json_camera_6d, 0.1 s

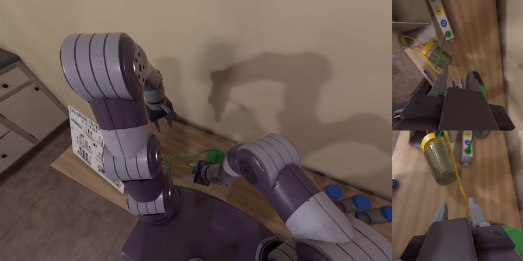R -21 190 742, -54 15 83, 24 -92 32, 50. L -137 -20 674, 2 61 79, 84 -44 32, 44. Base. Camera 830, 0 -58 -81
{"right": {"position": [-0.021, 0.190, 0.742], "rotation": [-0.811, -0.369, -0.454, 0.237, -0.917, 0.322], "gripper": 0.050}, "left": {"position": [-0.137, -0.020, 0.674], "rotation": [-0.544, -0.659, 0.519, 0.839, -0.442, 0.317], "gripper": 0.044}, "base": [0.000, 0.000, 0.000]}

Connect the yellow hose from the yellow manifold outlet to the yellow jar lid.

{"right": {"position": [-0.035, 0.183, 0.758], "rotation": [-0.815, -0.377, -0.441, 0.267, -0.919, 0.292], "gripper": 0.050}, "left": {"position": [-0.136, -0.020, 0.674], "rotation": [-0.544, -0.659, 0.520, 0.839, -0.442, 0.317], "gripper": 0.044}, "base": [0.000, 0.000, 0.000]}
